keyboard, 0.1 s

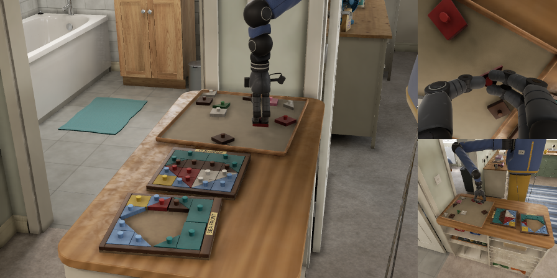R 154 723 1725, -1 100 0, 7 0 -100, 2, tips 0 -15 158, 15 11 160, -15 9 159. Base. Camera 777, -1 42 91, 100 2 0

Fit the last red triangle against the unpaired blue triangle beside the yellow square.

> a12 r3 s18 q3 x2
